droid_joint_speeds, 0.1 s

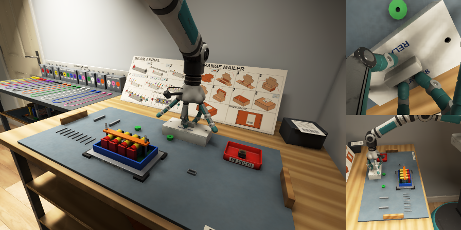R joints 15 70 49 0 61 -3, 756 -180 68, 0 1 -100, 98 -21 0, 36, tips 0 -26 147, 113 -37 129, 15 21 146, -15 21 147, -111 -36 131. Torso joints 796. Base. Camera 166 -254 338, 90 21 -38, 25 -97 5

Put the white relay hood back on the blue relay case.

[0.00, 0.00, 0.00, 0.00, 0.00, 0.00, 0.83, 0.000, 0.017, 0.000, 0.000, 0.000, 0.000, -0.006, -0.011, 0.000, 0.010, -0.015, 0.000, 0.000, 0.000, 0.000, 0.000, 0.000, 0.000, 0.00]
